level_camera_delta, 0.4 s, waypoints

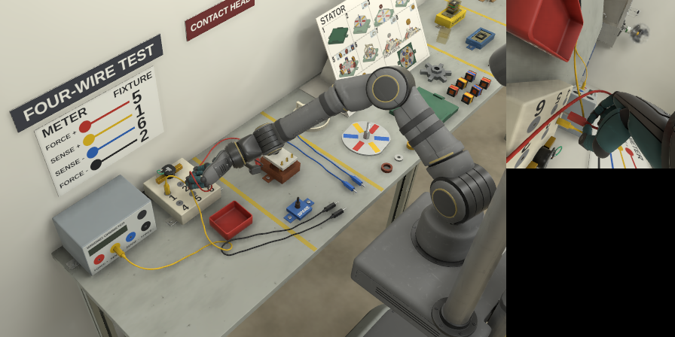R -163 1032 953, -87 42 27, -35 -11 -93, 0, tips 15 30 91, 16 45 91, 6 36 57. Base. Camera 1130, 0 72 69, 100 1 0

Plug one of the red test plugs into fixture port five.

R500509501505501493500t500502499i500498499m500500500 B500500500
